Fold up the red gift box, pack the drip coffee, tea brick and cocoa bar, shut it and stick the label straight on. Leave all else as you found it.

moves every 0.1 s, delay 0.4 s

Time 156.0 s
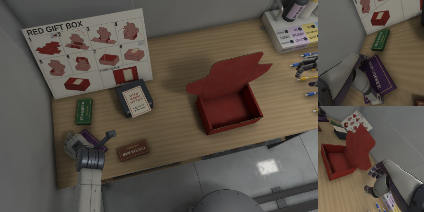C568 R624674342485598512424481562036t515521624i521572625m503573625r488573622l473575609e720641280 L433727296499600500576501435096t516521618i521386620m504387621r487388619l472395602e462662199

L515446504500505499500t496490502i500513504m501505501r500504501
L523459506499511500500
L531475508499516500500
L535484509500520500500
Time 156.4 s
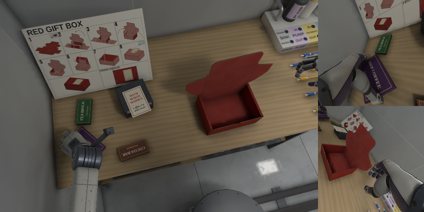C568 R623674342485598512424481562036t515521624i521572625m503573625r488573622l473575609e720641280 L434713296499600500576501435096t516521618i521386620m504387621r487387619l472395602e459651197

L540493510500522499500
L542497511500523500500
L545499512500523500500t497492502m500506501
L545500512500523500500
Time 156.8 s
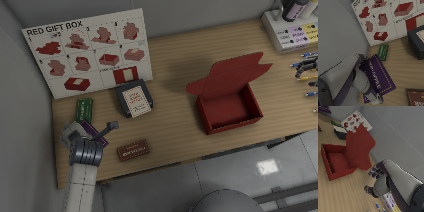C568 R624674342485598512424481562036t515521624i521572625m503573625r488573622l473575609e720641280 L443699299499600500566500425096t515520618i521386620m504386621r487387618l472395602e457643197

L545500511500522499500
L545500511500522499500
L544499511500522499500
L545499512500522500500
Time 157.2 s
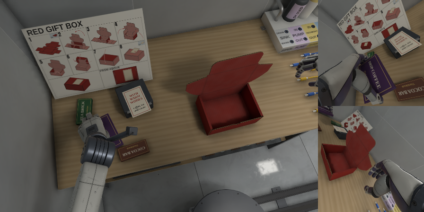C568 R624674342485598512424481562036t515521624i521572625m503573625r488573622l473575609e720641280 L459698302499600500541500409096t515520618i521386620m504387621r487387618l472395602e457645198

L545499512500523500500
L546500512500523500500
L545500511500523499500
L545499511500522499500
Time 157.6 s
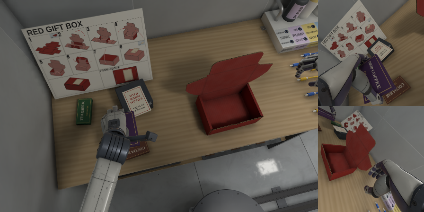C568 R624674342485598512424481562036t515521624i521572625m503573625r488573622l473575609e720641280 L475697306499600500513500401096t515521618i521386620m504387621r487387618l472395602e458653203

L545499511500522499500
L545499512500522500500
L545500512500523500500t498493502
L545500512500523500500
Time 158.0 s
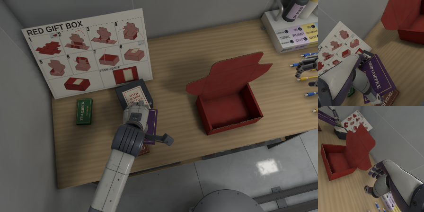C568 R624674342485598512424481562036t515521624i521572625m503573625r488573622l473575609e720641280 L492698310499600500484500401096t515521618i521386620m504387621r487387618l472395602e461661211

L546500512500522499500
L548500513500522499500
L552501515500522500500
L555502516500522500500
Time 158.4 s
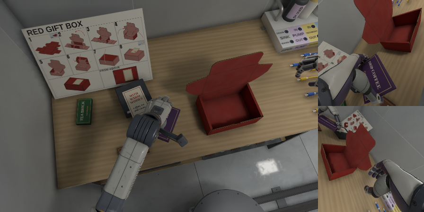C568 R624674342485598512424481562036t515521624i521572625m503573625r488573622l473575609e720641280 L507697314499600500460500409096t515521618i521386620m504387621r487387618l472395602e464666219

L558502518500523500500
L558502518500523500500
L559503519500523500500
L558503519500522499500
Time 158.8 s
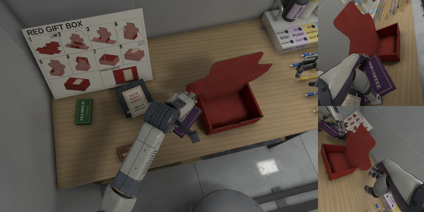C568 R623674342485598512424481562036t515521624i521572625m503573625r488573622l473575609e720641280 L525698319500600500435500424096t515521618i521387620m504387621r487387618l472395602e470672233

L555503518500521499500
L551502516500519499500
L542502513501516500500
L532501510501512500500
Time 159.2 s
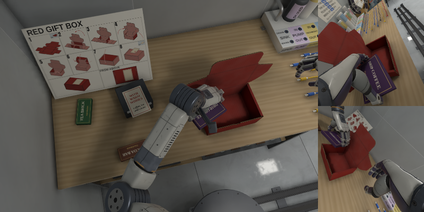C568 R624674342485598512424481562036t515521624i521572625m503573625r488573622l473575609e720641280 L549699326499600500414499450096t515521618i521387620m504387621r487387618l472395602e486676255

L518500506t498493502r501505502
hold
L500500500500500500500
hold
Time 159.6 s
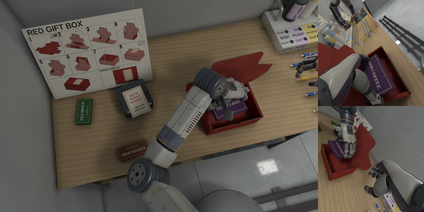C568 R624674342485598512424481562036t515521624i521572625m503573625r488573622l473575609e720641280 L567700332499600500404499472096t515521618i521387620m504387621r487387618l472395602e498676267

Lt499493502r500506502
hold
L500502500
L500514501
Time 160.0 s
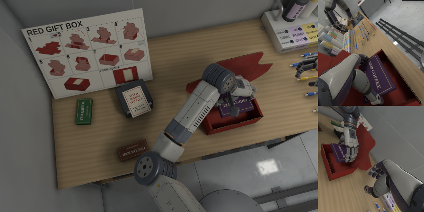C568 R623674342485598512424481562036t515521624i521572625m503573625r488573622l473575609e720641280 L570700333499600500403499475096t515521618i522387620m504387621r488387619l472395602e499676268

L499528503500500499500
L499541503
L499545502
L500542501
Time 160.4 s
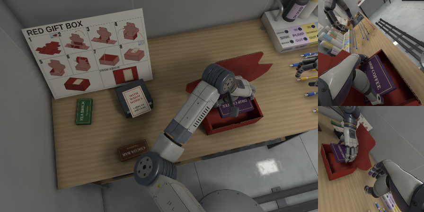C568 R624674342485598512424481562036t515521624i521572625m503573625r488573622l473575609e720641280 L570701333499600500403499475096t516522618i521387620m504388621r488388619l472395602e499676268

L500537501
L500528500
L500522500
L500513500
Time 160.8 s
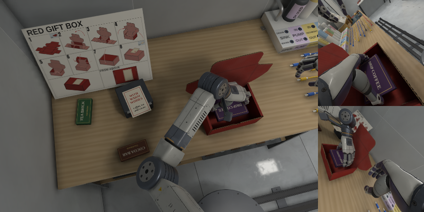C568 R624674342485598512424481562036t515521624i521572625m503573625r488573622l473575609e720641280 L570717334500600500403500475096t516522618i521387620m504388621r488388619l472395602e501681264

L500508500t502494502i499509503m500504501r500504501
Lt498498501i500503501m500501500r500501501
L500501500t499501499i500499499m500499499r500499499l500499499
Lt498503498i500497498m500496498r500496498l500497498
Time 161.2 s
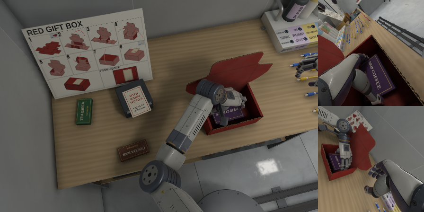C568 R624674342485598512424481562036t515521624i521572625m503573625r488573622l473575609e720641280 L570726334500600500403500475096t516522618i521387620m504388621r488388619l472395602e503684262

Lt499504497i500495497m500495497r500497497l500495496
Lt503506496i500493495m500492494r500492494l500489491
Lt499504497m500494496r500492494l500490491
Lt499501499i500497498r500494496
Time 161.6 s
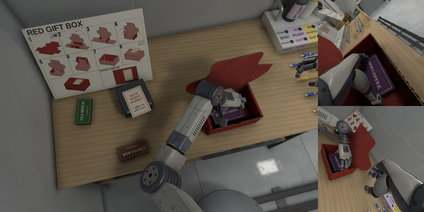C568 R624674342485598512424481562036t515521624i521572625m503573625r488573622l473575609e720641280 L570727334500600500403500475096t516524617i521385619m504386620r487386618l472394601e503684262

Ll500497498
hold
hold
L500482500
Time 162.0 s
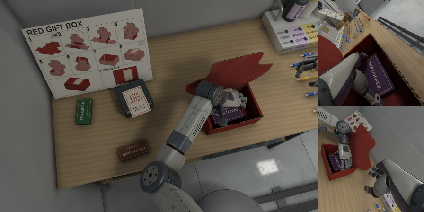C568 R624674342485598512424481562036t515521624i521572625m503573625r488573622l473575609e720641280 L570727334500600500403500475096t517529613i521379614m504379615r487379612l472384592e503684262

L499464500
L498446500l500499499
L494444498
L482447494499496500500
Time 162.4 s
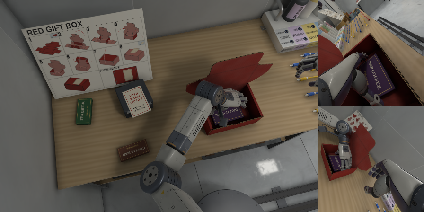C568 R624674342485598512424481562036t515521624i521572625m503573625r488573622l473575609e720641280 L570725334500600500403500475096t516528614i521378614m504378615r487378612l472382591e503684262

L468456489499492500500
L453471484499488500500
L446485481500487500500
L442495480500486500500
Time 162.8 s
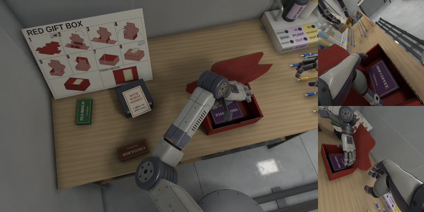C568 R624674342485598512424481562036t515521624i521572625m503573625r488573622l473575609e720641280 L568705333500600500403500474096t516528614i521378614m504378615r487378612l471381591e498678265

L442499480500486500500
L441499481499486500500
L441500482499486500500t499499500i500502501r500502501l500502502
L440500486499486500500t499496502i500504502m500501500
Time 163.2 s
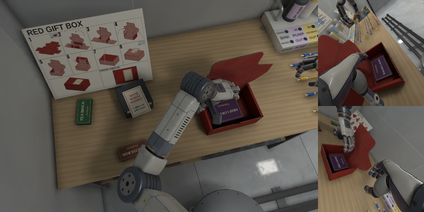C568 R623674342485598512424481562036t515521624i521572625m503573625r488573622l473575609e720641280 L549697327500600500409500459096t516528614i521378614m504378615r487378612l471381591e484676254

L439500491500485500500t500499500i500502501r500501501
L438500497500483500500t500500501m500501501
L439501502500482501500t500501500m500501501
L439502506499482501500
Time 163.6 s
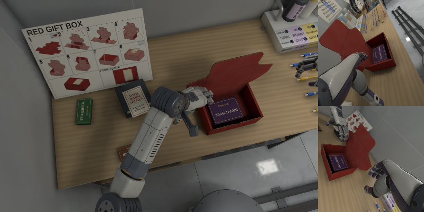C568 R624674342485598512424481562036t515521624i521572625m503573625r488573622l473575609e720641280 L527697320501600500418500443096t515526614i521380615m504378615r487379612l471382592e472672238

L439502509500483500500
L439502510500483500500
L439502510500482501500
L439501510500482501500
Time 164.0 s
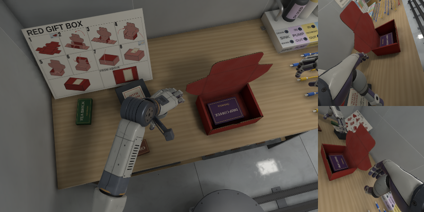C568 R624674342485598512424481562036t515521624i521572625m503573625r488573622l473575609e720641280 L504697321500600500433500426096t515526615i521381616m504379616r487379613l471383592e466667228

L439501509500482501500
L438501509500482500500
L439501510500482500500
L438502510500482501500
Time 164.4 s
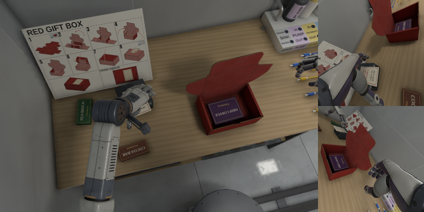C568 R624674342485598512424481562036t515521624i521572625m503573625r488573622l473575609e720641280 L481698325501600500452500413096t515527615i521381616m504380616r487379613l471383592e464664225

L439502510500482501500
L439502510500482501500
L440503510500483501500
L445514509500484501500
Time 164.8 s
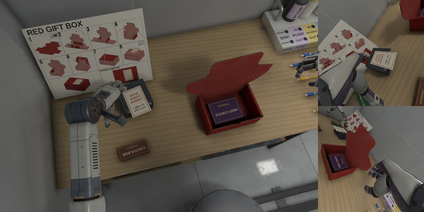C568 R624674342485598512424481562036t515521624i521572625m503573625r488573622l473575609e720641280 L458699328501600500473500404096t515527615i521381616m504380616r487379613l471383592e463662227

L453526508500487501500
L469539505500492501500
L482542503
L492540502
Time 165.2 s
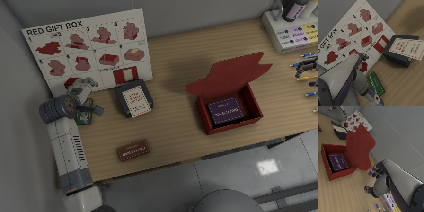C568 R624674342485598512424481562036t515521624i521572625m503573625r488573622l473575609e720641280 L435700332501600500495500400096t515527615i521381616m504380616r487379613l471383592e464660234

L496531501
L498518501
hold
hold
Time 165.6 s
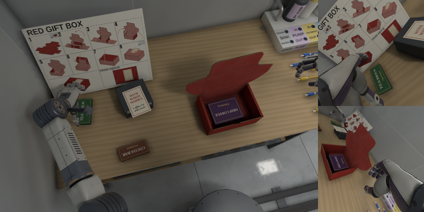C568 R623674342485598512424481562036t515521624i521572625m503573625r488573622l473575609e720641280 L427713333501600499502499400096t515527615i521381616m504380616r487379613l471383592e467662240

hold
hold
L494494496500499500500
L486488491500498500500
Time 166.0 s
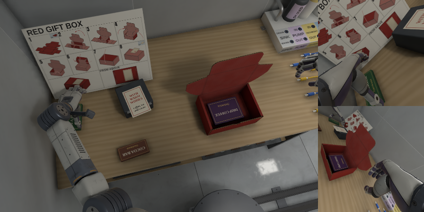C568 R624674342485598512424481562036t515521624i521572625m503573625r488573622l473575609e720641280 L426719334500600500502500400096t515527615i521381616m504380616r487379613l471383593e469664243

L478488485
L477495484501498500500
L482505487
L489510492500499500500
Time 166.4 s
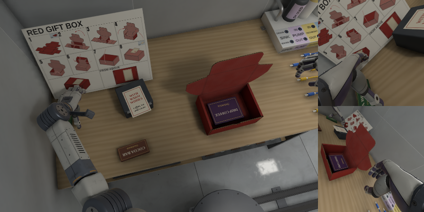C568 R624674342485598512424481562036t515521624i521572625m503573625r488573622l473575609e720641280 L424718332500600500503500400096t515527615i521381616m504380616r487379613l471383593e469663242

L496509497
hold
L500501500
hold
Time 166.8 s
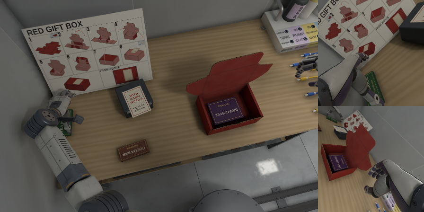C568 R623674342485598512424481562036t515521624i521572625m503573625r488573622l473575609e720641280 L417718327500600500505500400096t515527615i521381616m504380616r487379613l471383593e468662241

hold
L496501497500499506500t500497501i500501500r500501501
L493503494499499511500t500493503i500503501m500502500e494503480
L490504490499500515500t500497501i500501500m500501500
L491504490499500515500t500496502i500502501m500501501
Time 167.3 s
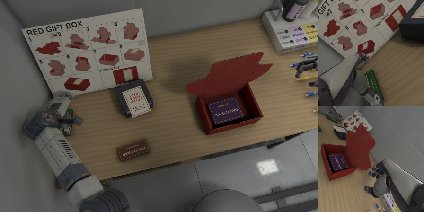C568 R624674342485598512424481562036t515521624i521572625m503573625r488573622l473575609e720641280 L417719327500600500505500400096t515527615i521381616m504380616r487379613l471383593e468662242

L491504490499500515500t500495503i500502502m500501501
L492504492499500514500t500494503i500503502m500502501
L494502494500501510500t500505497i500498499m500499500
Lt500507496m500499500
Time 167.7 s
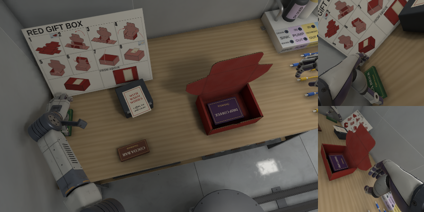C568 R624674342485598512424481562036t515521624i521572625m503573625r488573622l473575609e720641280 L413720324484599499506500400096t515522617i521383616m504381616r487380614l471383593e466663234

hold
Lt500503499
hold
L500506500500501500500
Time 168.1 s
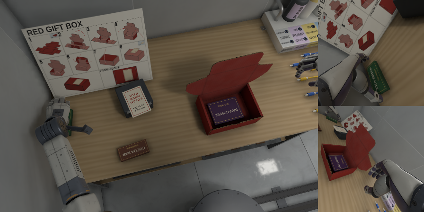C568 R624674342485598512424481562036t515521624i521572625m503573625r488573622l473575609e720641280 L410721322471596499505500400096t515523616i521383616m504381617r487380614l471383593e465664229

L500516499500503500500
L501520498500503500500t500495503i500503503m500505504r500505503l500505504
L501516499
L501507500500501500500i500504503
L500502500t500498500i500501500m500501499
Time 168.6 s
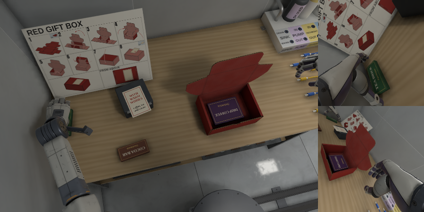C568 R624674342485598512424481562036t515521624i521572625m503573625r488573622l473575609e720641280 L410723322471596499504501400096t515525616i521381616m504381617r487380614l471383593e465665229

Lt500494502i500504501m500502500
Lt501500500i500501500m500501500
Lt501500500i500503501m500502501r500506504l500506504
Lt500504499i500501502m500503503r500504503
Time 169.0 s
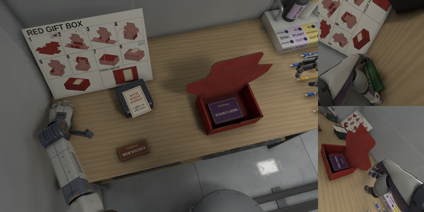C568 R623674342485598512424481562036t515521624i521572625m503573625r488573622l473575609e720641280 L410727322471596500502500400096t515521618i521385619m504385621r488385616l472388596e466666230

Lt499491505i500508506m500511505r500512504l501510507
Li500509505m500511504r500506502l500505504
Lt500488505i500503501m500505502l500503502
Lt501495501i500502501m500499500r500503501l500502501
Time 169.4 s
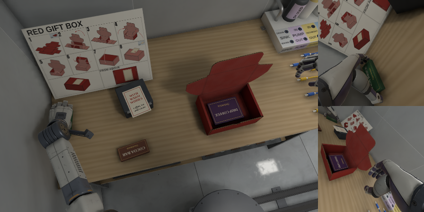C568 R624674342485598512424481562036t515521624i521572625m503573625r488573622l473575609e720641280 L410727322471596500501500400096t516519619i521387620m504387621r488388619l472392599e466666230

Lt501488503i500505502m500501500
L500501500t501483504i500511504m500505501
Lt500482504i499512504m500506501r500503501
Lm500506501
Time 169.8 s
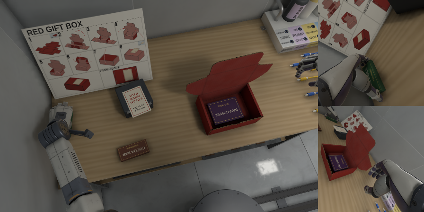C568 R624674342485598512424481562036t515521624i521572625m503573625r488573622l473575609e720641280 L411727322471596500501500400096t514516622i521391622m504393625r488394621l472398604e466666230

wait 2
L503485500i500512504
L506467501
L510447501
L516440500
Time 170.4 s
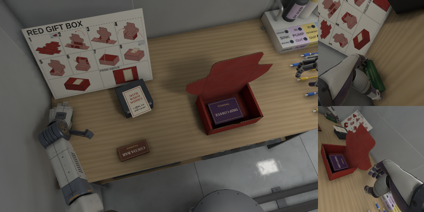C568 R624674342485598512424481562036t515521624i521572625m503573625r488573622l473575609e720641280 L411727322471596500501501400096t515514622i521391623m504393625r487396622l473401605e466666230

L528443500500503500500
L540453499500507500500t498484503
L552469498500512500500
L559484497500516499500
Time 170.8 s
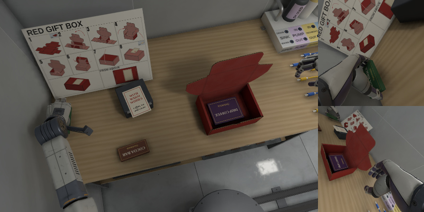C568 R623674342485598512424481562036t515521624i521572625m503573625r488573622l473575609e720641280 L414711322471596500502500400096t515514622i521390623m504393625r487396622l473400605e462661224

L565494497500517499500
L566498497500517499500
L566500497500517500500
L565500497500517500500
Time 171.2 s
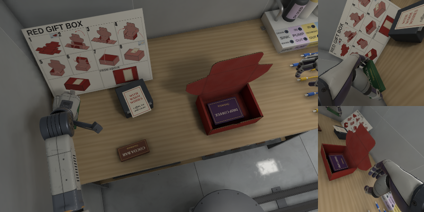C568 R624674342485598512424481562036t515521624i521572625m503573625r488573622l473575609e720641280 L431698321470595504489500401096t515513622i521390622m504393625r487396622l473400605e459655216

L566500497500517499500
L566500496499517499500
L566500496499517499500e502505505
L565500497500517499500e503507508
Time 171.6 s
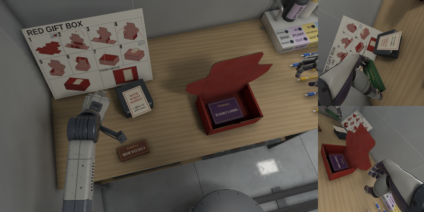C568 R624674342485598512424481562036t515521624i521572625m503573625r488573622l473575609e720641280 L456697320471595510468500405096t515513622i521390622m504393625r487396622l473400605e458654211

L565499497500517499500
L564500497500516500500
L565500497500517500500
L565500497500516500500
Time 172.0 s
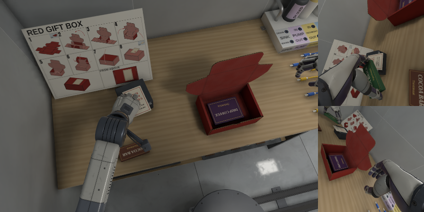C568 R624674342485598512424481562036t515521624i521572625m503573625r488573622l473575609e720641280 L480697318475595515448500415096t515513622i521390622m504392625r487396622l472400605e459656212

L565500499500517499500
L565500502500516499500
L564500507500516500500i500514504m500507501
L564501510500516500500
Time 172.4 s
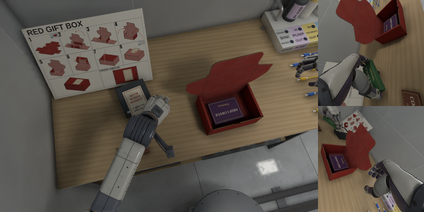C568 R623674342485598512424481562036t515521624i521572625m503573625r488573622l473575609e720641280 L504697317478595521431500428096t515513622i521390622m504392625r487396622l472400604e462662218

L563501515500515500500
L562502517500515499500
L562502519500515500500
L561502519500515500500
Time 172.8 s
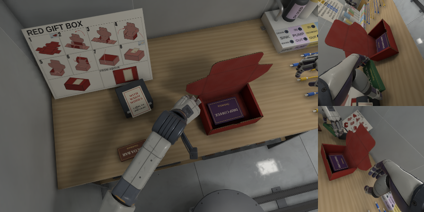C568 R623674342485598512424481562036t515521624i521572625m503573625r488573622l473575609e720641280 L529697319483595525417500444096t515513622i521391623m504393625r487397622l472400604e469671232

L558502518500514500500
L552501516500512499500
L542501513500510499500
L531500510501507500500
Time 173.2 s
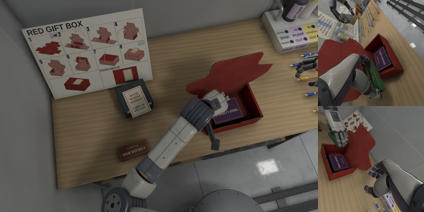C568 R623674342485598512424481562036t515521624i521572625m503573625r488573622l473575609e720641280 L552698325488596527408499461096t515513622i521391623m504393625r487397622l472400604e482677249

L517500506501504500500
L507500502
hold
hold
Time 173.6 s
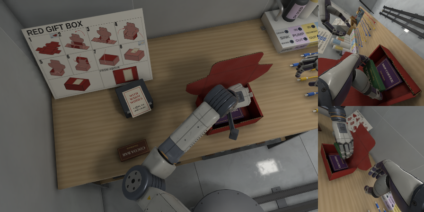C568 R624674342485598512424481562036t515521624i521572625m503573625r488573622l473575609e720641280 L569699331492596528404500473096t515513622i521391623m504393625r487397622l472400604e493678260

hold
L500517500
L500535501
L500548500t499486503m499507501r501501500
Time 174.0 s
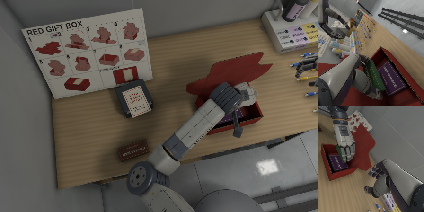C568 R623674342485598512424481562036t515521624i521572625m503573625r488573622l473575609e720641280 L571699331492595529403500475096t515513622i521391623m504393625r487397622l472400604e494678261

L499546501
L500537500
L500528500
L500517500
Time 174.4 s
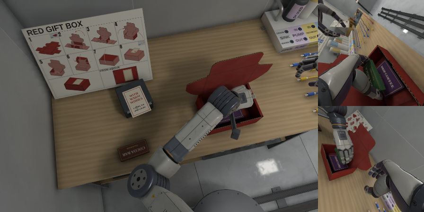C568 R624674342485598512424481562036t515521624i521572625m503573625r488573622l473575609e720641280 L571709331492596529403500475096t515513622i521391623m504393625r488397622l472400604e495682258

L500510500t499489503i500510503m500505501l500499500
Lt500496501i500503501m500502500
Lt500501500i500499499m500499499r500499500
Lt501502500i500496498m500496498r500497500l500498499
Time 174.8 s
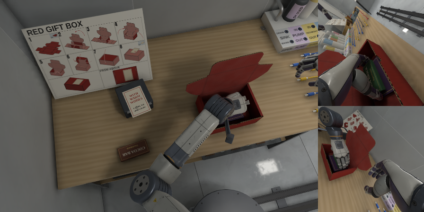C568 R624674342485598512424481562036t515521624i521572625m503573625r488573622l473575609e720641280 L571721332492596529403500475096t515514622i521391623m504393625r488397622l472400604e496686255

Lt500503499i500495497m500494497r500494499l500496498
Lt501510494i500489492m500489493r500490495l500491494
Lt501509493i500494495m500494496r500488494
Lt500505496i500499499m500497498r500492495
